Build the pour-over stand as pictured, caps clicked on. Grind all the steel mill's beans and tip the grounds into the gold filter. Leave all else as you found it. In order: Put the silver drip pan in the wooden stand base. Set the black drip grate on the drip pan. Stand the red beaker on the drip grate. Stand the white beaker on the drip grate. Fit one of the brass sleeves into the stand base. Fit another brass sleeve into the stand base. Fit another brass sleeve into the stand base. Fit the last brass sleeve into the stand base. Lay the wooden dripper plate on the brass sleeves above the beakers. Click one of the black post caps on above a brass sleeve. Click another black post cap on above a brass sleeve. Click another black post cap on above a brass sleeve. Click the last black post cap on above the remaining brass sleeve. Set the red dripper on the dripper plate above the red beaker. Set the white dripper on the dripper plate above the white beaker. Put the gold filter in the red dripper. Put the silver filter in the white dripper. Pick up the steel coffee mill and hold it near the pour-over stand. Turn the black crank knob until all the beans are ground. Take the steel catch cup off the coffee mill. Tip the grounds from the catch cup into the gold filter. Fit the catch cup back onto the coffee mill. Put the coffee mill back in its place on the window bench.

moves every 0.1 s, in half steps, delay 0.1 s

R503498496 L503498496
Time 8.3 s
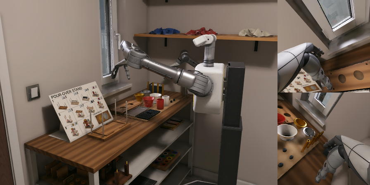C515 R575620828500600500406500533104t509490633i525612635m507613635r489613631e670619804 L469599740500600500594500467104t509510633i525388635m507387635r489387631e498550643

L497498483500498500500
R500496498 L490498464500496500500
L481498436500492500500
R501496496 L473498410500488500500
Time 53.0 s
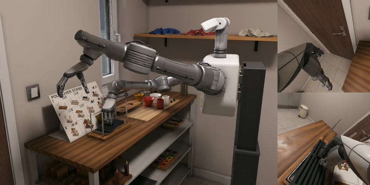C515 R454650644500600500461500408007t516536635i526558636m507560635r489543571e545602696 L424574549500600500591499542104t509510633i525388635m507387635r489387631e502526490

Rt503527490i498491495m499488495r500500497
Rt503526489i498488494m499488494r500500497
Rt502525490r500500497
Rt502524490i497488495r500500497
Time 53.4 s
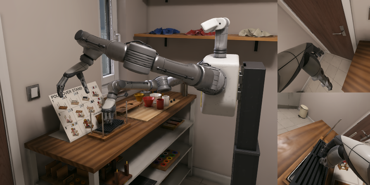C515 R454650645500600500461500408002t517540634i526559635m507558635r489544568e545603696 L424574549501600500591499542104t509510633i525388635m507387635r489387631e502526490

Rt502524490r500500497
Rt502524490r500501497
Rt502524490r500501497
R504492501t502524490r500501497
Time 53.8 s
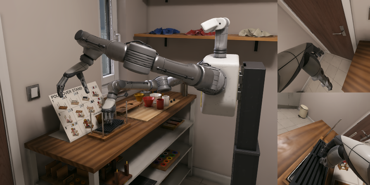C515 R455650645500600500461500408002t517540634i526559635m507558635r489544563e545603696 L424574549500600500591499542104t509510633i525388635m507387635r489387631e502526490

R504486501t502524490r500501498
R502482500t502524490
R502486502t502524490r500502499
Rt502524490
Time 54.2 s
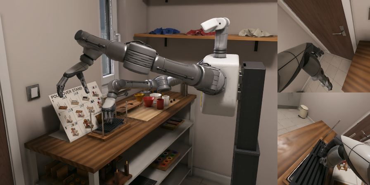C515 R455648644500600500461500408002t517540634i526559635m507558635r489545561e545602696 L424574549501600500591499542104t509510633i525388635m507387635r489387631e502526490

R504496501t502524490
R504496501t502524490
Rt502524490
Rt502524490
R502498500501504504500t502524490m498487493
R501502496504514511500t502524490
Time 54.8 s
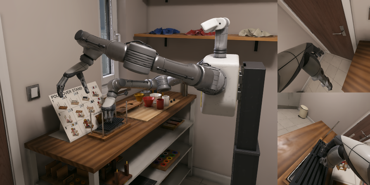C515 R454648645500600500461500408002t517540634i526559635m507558635r489547560e545602697 L424574549501600500591499542104t509510633i525388635m507387635r489387631e502526490

R503508494505518515500t502524490
R503514496504516513500t502524490
R503518496503510509500t502524490
R502518498t502524490
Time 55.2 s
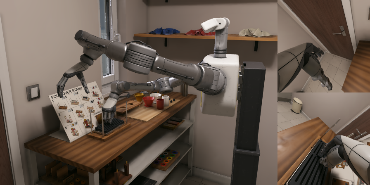C515 R454650644492600504451499413002t517540634i526559635m506558635r489547560e549607698 L425573549500600500591499542104t509510633i525388635m507387635r489387631e502526490

R502514500t502524490
R502506500t502524490
R504502501t502524490
Rt502524490
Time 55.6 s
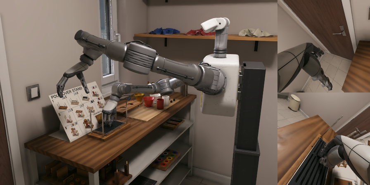C515 R454653644491599504450499413002t517540634i526559635m506558635r489547560e550608698 L424574549501600500591499542104t509510633i525388635m507387635r489387631e502526490

Rt501524490
Rt501524490
Rt501524490
Rt500512496i499494498m500494497
Rt500501500i500499500m500499500
Rt500499500i500501500m500501500
hold
Rt500500499i500501500m500501500
Rt500499500i500502500m500501500
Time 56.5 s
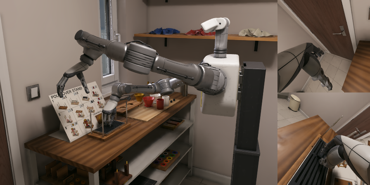C515 R454653644491599504450499413006t516537634i526560635m506560635r489547560e550608698 L424574549500600500591499542104t509510633i525388635m507387635r489387631e502526490

Rt499496500i500506500m500505500
Rt499494500i500509500m500507500r500498505
Rt499494500i500509500m501506500
Rt499495500i500508501r500499506
R504490501r500499506
